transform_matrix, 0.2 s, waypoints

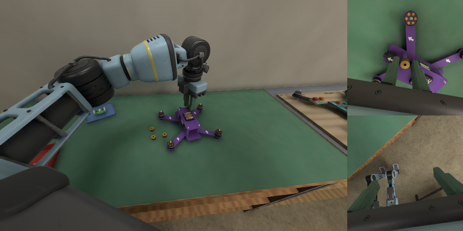R 365 -339 206, 0 0 -100, 0 -100 0, 110. L 603 91 75, -1 -1 -100, -62 -79 1, 25. Base. Head 19 44. Camera 217 27 382, 68 24 -69, 33 -95 0
right matrix: 1.000 0.000 0.000 0.365 0.000 -1.000 0.000 -0.339 0.000 0.000 -1.000 0.206; gripper: 0.110
left matrix: 0.787 -0.616 -0.008 0.603 -0.616 -0.787 -0.005 0.091 -0.003 0.009 -1.000 0.075; gripper: 0.025
base: 0.000 0.000 0.000
head: 0.332 0.761

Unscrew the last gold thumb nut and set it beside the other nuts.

left matrix: 0.789 -0.615 -0.008 0.603 -0.615 -0.789 -0.005 0.091 -0.003 0.009 -1.000 0.075; gripper: 0.014
